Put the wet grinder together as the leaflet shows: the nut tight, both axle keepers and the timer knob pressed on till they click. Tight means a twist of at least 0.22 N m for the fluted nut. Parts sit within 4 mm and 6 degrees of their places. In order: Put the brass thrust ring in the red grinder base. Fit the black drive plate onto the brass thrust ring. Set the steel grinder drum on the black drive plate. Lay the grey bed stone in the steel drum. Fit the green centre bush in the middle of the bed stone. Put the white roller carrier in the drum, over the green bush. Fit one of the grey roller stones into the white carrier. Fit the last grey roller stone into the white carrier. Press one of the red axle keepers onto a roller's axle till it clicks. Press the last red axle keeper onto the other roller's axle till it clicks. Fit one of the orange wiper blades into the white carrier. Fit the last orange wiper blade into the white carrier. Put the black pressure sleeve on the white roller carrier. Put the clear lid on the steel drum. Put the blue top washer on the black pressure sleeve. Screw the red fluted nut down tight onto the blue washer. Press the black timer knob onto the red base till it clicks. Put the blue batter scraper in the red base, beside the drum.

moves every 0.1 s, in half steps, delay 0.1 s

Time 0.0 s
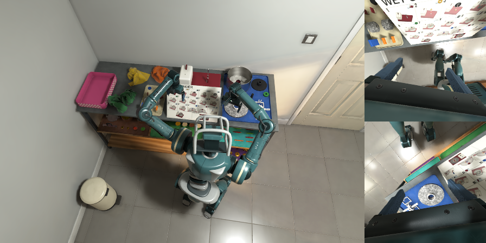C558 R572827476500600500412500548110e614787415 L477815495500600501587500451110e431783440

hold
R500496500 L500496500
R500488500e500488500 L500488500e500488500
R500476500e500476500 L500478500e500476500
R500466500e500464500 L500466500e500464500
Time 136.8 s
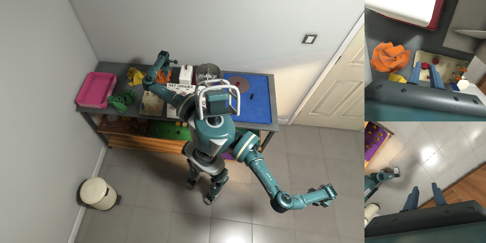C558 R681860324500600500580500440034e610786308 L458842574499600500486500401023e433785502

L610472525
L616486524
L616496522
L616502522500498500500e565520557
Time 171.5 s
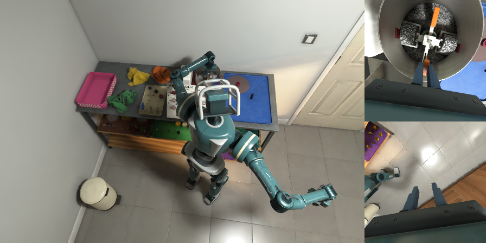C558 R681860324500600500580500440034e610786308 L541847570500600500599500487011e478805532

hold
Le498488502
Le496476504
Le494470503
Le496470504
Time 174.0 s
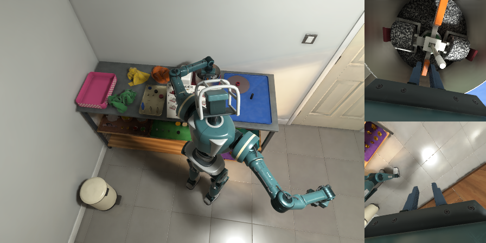C558 R681867324500600500580500440034e612787309 L540858571501600500599499487021e476800532

R500530500 L470428503500492500500
R500510498 L445420503500484500519
L425420505500480500500
L417430504498480500500
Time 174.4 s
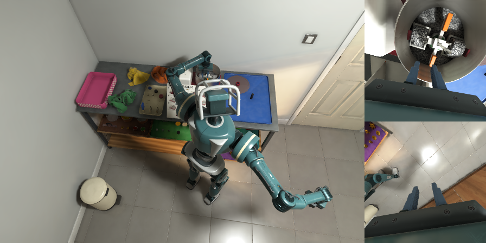C558 R681871324500600501580500441034e613787310 L533844572501600500600499495034e471797531

L405454505498478502500
L393476505500478502500
L389500507500480500500
L389514507500480500500
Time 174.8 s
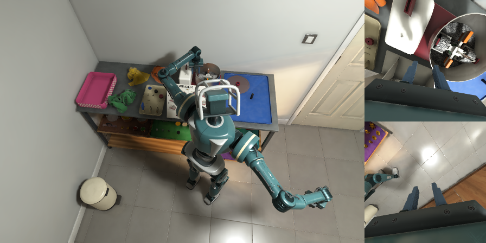C558 R681871324500600501580500441034e613787310 L512836572500600500600500510040e458793525

L389520505500480500500
L391522505500480502500
L387522505500480502500
L389522505500482500500
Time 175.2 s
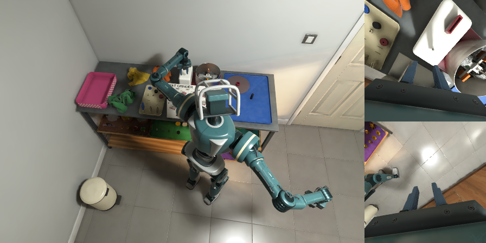C558 R681871324500600501580500440034e613787310 L489840574500600500597500524040e445791515

L389520507500482500500
L389520507500480500500
L389520505500480502500e473494469
L389516505500480502500e479498474
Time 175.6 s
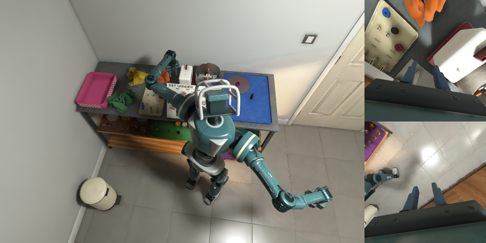C558 R681871324500600501580500440034e613787310 L463845575500600500592500539040e435788505

L389512507500480500500e484498478
L393510505500482500500e489498487
L409508505500484502500
L435506504502488502500
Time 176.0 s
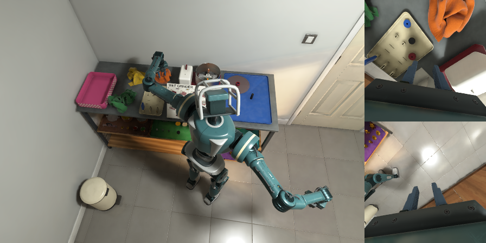C558 R681871324500600501580500440034e613787310 L443847576501600500587500550040e433788502

L466502503
hold
hold
hold
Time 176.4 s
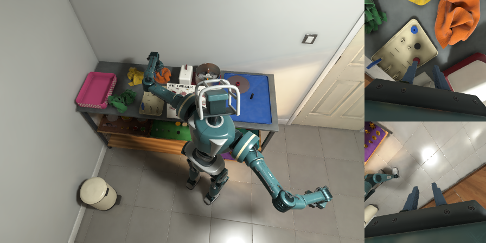C558 R681871324500600501580500441034e613787310 L437848577500600500585500553040e433788502

hold
B500500504
B500500510
B500500518
B500500526
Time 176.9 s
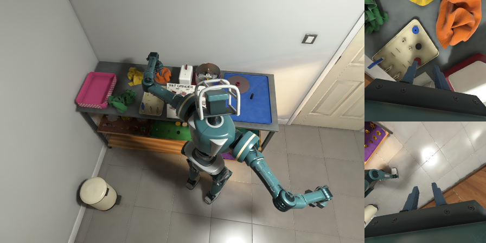C558 R682871327500600501581500442034e615787312 L434848575500600500584500554040e430788499

B500500533
B500500540
B500500546
B500500553
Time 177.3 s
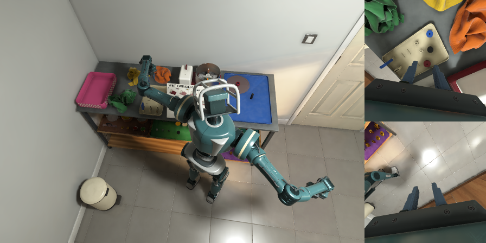C558 R690871342500600501587500451034e626787322 L418848564500600500578500563040e421788487

B500500559
B500500564
B500500569
B500500574
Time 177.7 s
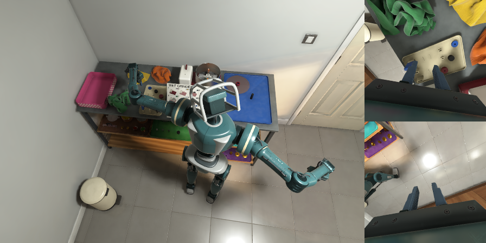C558 R699871371500600501594500466034e640787341 L393848542500600500566500575040e409788466

B500500578
B500500580
B500500585
B500500586
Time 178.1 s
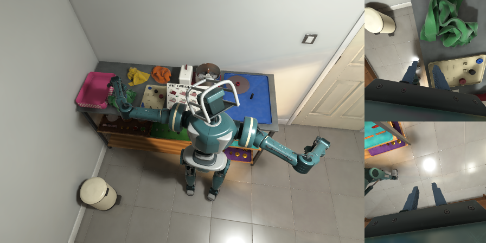C558 R704871405500600501599500486034e651787361 L369848513500600500550500587040e401788445

B500500588
B500500587
B500500587
B500500588
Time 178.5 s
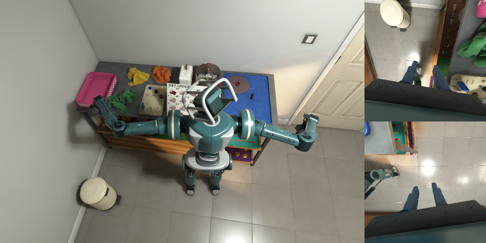C558 R698871454500600500599500514034e660787400 L347848464500600500523500597040e397788403

B500500587
B500500584
B500500582
B500500578
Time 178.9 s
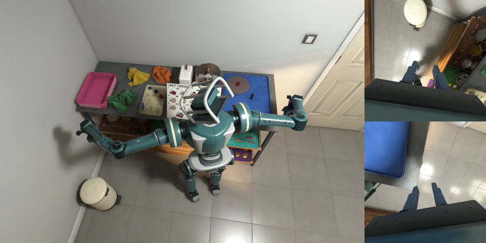C558 R682871494500600500593500538034e658787432 L339848416500600500499500600040e402788370

B500500574
B500500570
B500500565
B500500560
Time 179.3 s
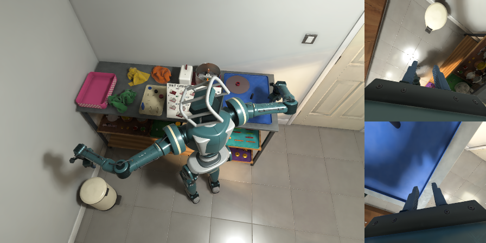C558 R661871524500600500583500556034e651787458 L342848376500600500478500597040e413788345

B500500553
B500500547
B500500540
B500500533
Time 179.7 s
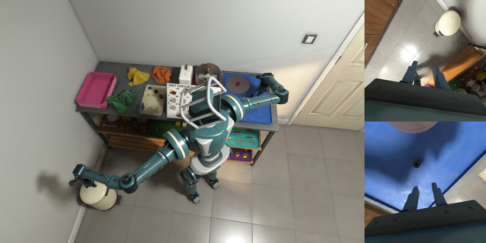C558 R644871540500600500574500567034e645787471 L348848351500600500465500594040e421788332

B500500526
B500500518
B500500511
hold
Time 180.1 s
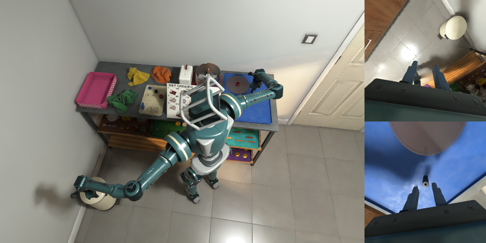C558 R633871549500600500568500573034e639787481 L354848336500600500457500590040e428788323

hold
hold
hold
E499500
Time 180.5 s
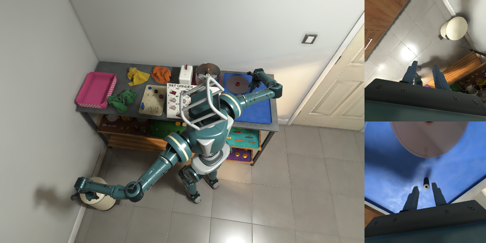C558 R633871550500600500568500573034e639787481 L354848335500600500457500590040e428788323

E489500
E468500
E439501
E407502
E378503
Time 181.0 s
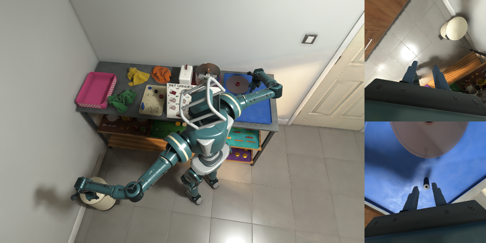C558 R633871550500600500568500573034e639787481 L354848335500600500457500590040e428788323

E356503
E341503
E335504
E337504
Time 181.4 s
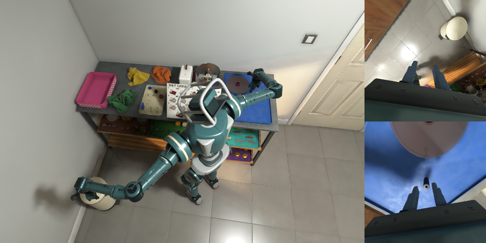C558 R633871550500600500568500573034e639787481 L354848335500600500457500590040e428788323

E348504
E367503
E394502
E426501
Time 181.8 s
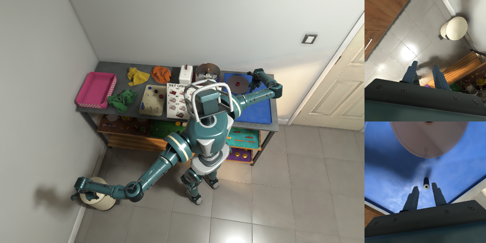C558 R633871550500600500568500573034e639787481 L354848335500600500457500590040e428788323

hold
hold
hold
hold
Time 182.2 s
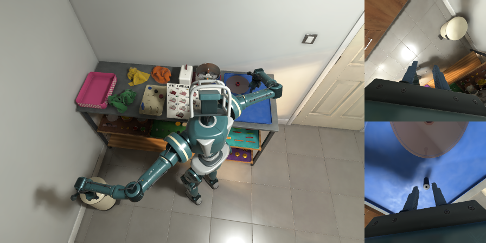C558 R633871550500600500568500573034e639787481 L354848335500600500457500590040e428788323

hold
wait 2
R506508496500502500500
R510516492
R512518490500504500500
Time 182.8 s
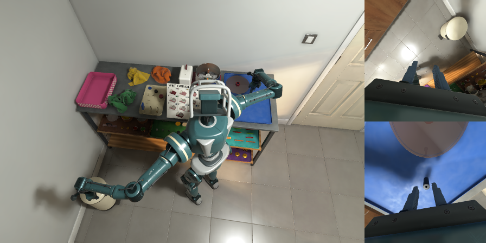C558 R633872549500600500569500573034e639787481 L354848335500600500457500590040e428788323

R510516492
R508510494
hold
hold
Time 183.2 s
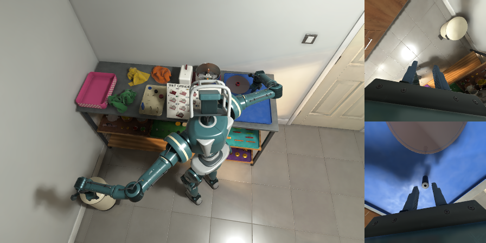C558 R635875548499600500570500572034e639787480 L354848335500600500457500590040e428788323

hold
R500516500500500498500
R500534500
R500542500498502498500
R500538500
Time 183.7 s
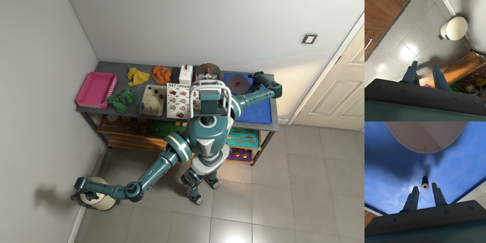C558 R635880548500600500570500572034e638788483 L354848335500600500457500590040e428788323

R500524500
hold
hold
R500498500500500500467
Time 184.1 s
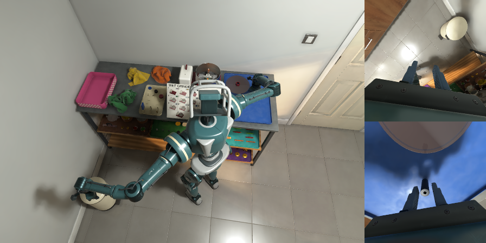C558 R635884548501600499570500571034e638789485 L354848335500600500457500590040e428788323

hold
hold
hold
hold
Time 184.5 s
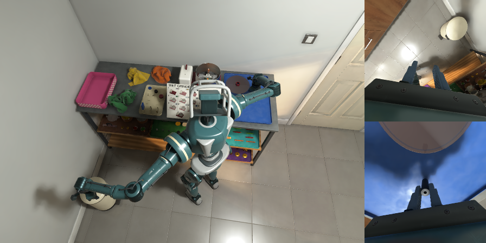C558 R635884548501600499570500571020e638789485 L354848335500600500457500590040e428788323

hold
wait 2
R496478502500498500500
R490456510e506500484
R470444532500494500500e498500504
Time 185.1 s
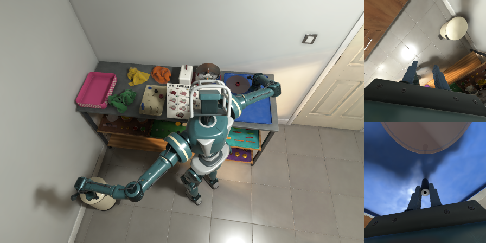C558 R635879548501600500570500572020e638788483 L354848335500600500457500590040e428788323

R451442557500490500500e488504530
R437442571500486500500
R437440573500486500500
R437438573500486500500
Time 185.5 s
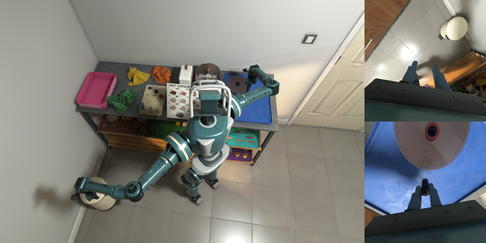C558 R623867561501600500563500577020e635789491 L354848336500600500457500590040e428788323

R435436573500488500500
R435438573500488500500
R435438571500486500500
R431438567500486500500
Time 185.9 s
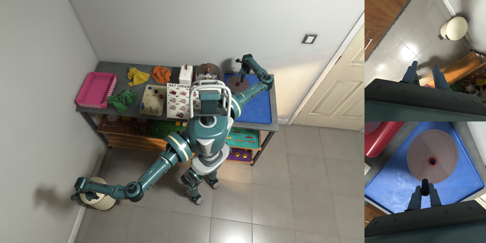C558 R611855574501600499557500582020e630789501 L354848335500600500457500590040e428788323

R425438559500486500500
R417440549500486500500
R410442539502486500500
R402444527502486500500
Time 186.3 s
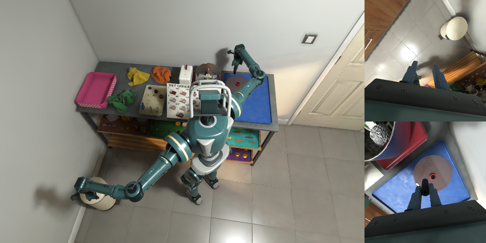C558 R593841587500600500547500588020e616791516 L354848335500600500457500590040e428788323

R400448515500486500500
R396452503500486500500e452486535 Le500500502
R394454495500486500500
R396456491500486500500
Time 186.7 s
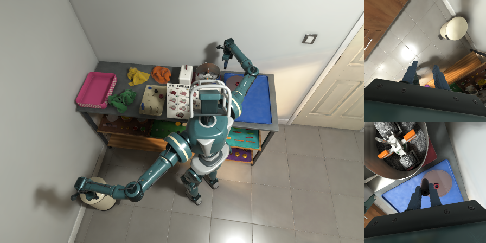C558 R574831588500600500539500592020e609789521 L354848335500600500457500590040e428788323

R394456491500486500500
R396456493500486500500
R398456493498486500500
R414464493498490500500
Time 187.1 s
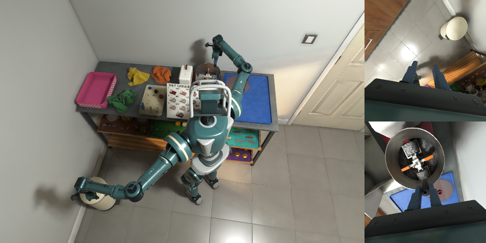C558 R550821586501600500528500596020e594786529 L354848335500600500457500590040e428787323

R438474495500492500500
R468488498
R490496500
hold
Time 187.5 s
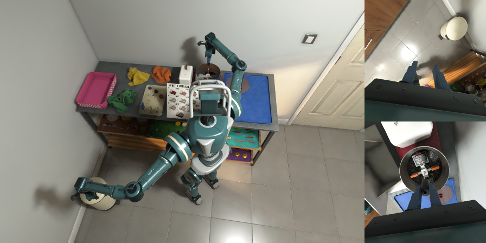C558 R542818586501600500525500597020e588784531 L354848335500600500457500590040e428787323

hold
hold
R502512496500500502500
R502526494
R502534494
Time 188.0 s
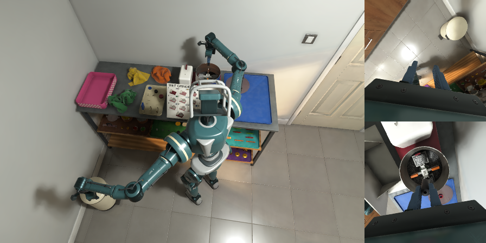C558 R542818585500600500525500597020e588784531 L354848335500600500457500590040e428787323

R502534496
R500530498
R500526500
R500522500
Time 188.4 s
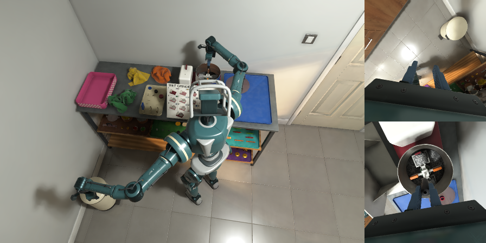C558 R542826585500600500525500597020e591787530 L354848335500600500457500590040e428787323

R502524500
R500522500
R500520500
R500512500
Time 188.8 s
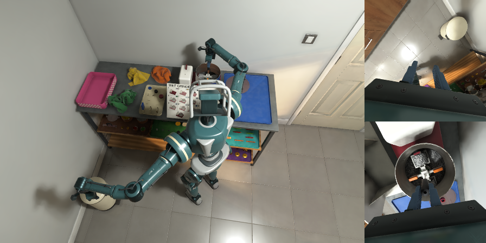C558 R542830585500600500525500597020e591789530 L354848335500600500457500590040e428787323

hold
R500500500
hold
R500504500
R500522500
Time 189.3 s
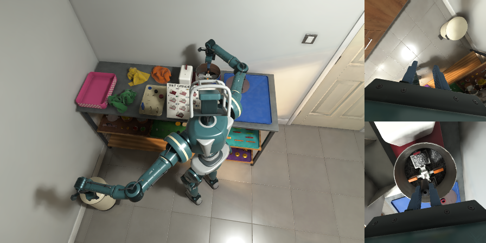C558 R542832585500600500525500597020e592789530 L354848335500600500457500590040e428787323

R500544500
R500562498
R500566498
R500552500
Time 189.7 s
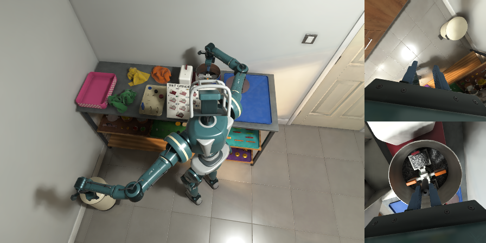C558 R542843585500600500525500597020e593792530 L354848335500600500457500590040e428787323

R502534498
R502516498
hold
R502504500500500500500
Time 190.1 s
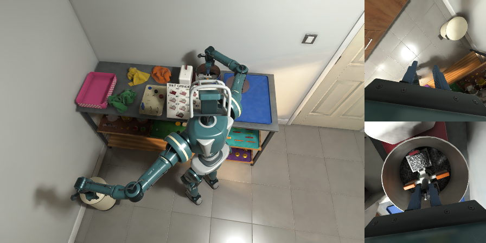C558 R542847585500600500525500597020e593794530 L354848335500600500457500590040e428787323

hold
R502504500500500500512
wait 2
R500500500
R498496500
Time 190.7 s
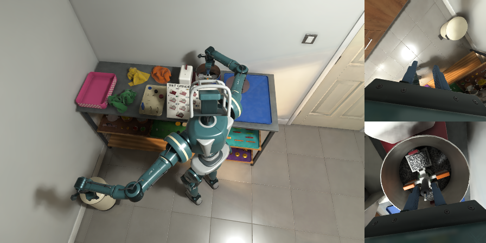C558 R542847585500600500525500597032e593794529 L354848335500600500457500590040e428788323

R500476500
R502452500
R520436502500504500500
R544436501500508500500
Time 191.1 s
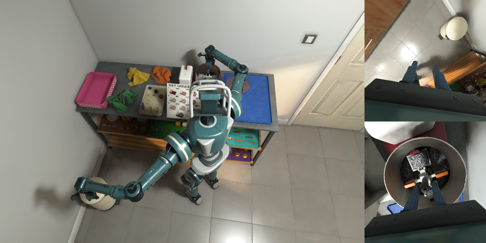C558 R542842585500600500525500597032e593793529 L354848336500600500457500590040e428787323

R576450503500512500500
R596472505500516500520
R606504505500518500500
R604530505500520500500
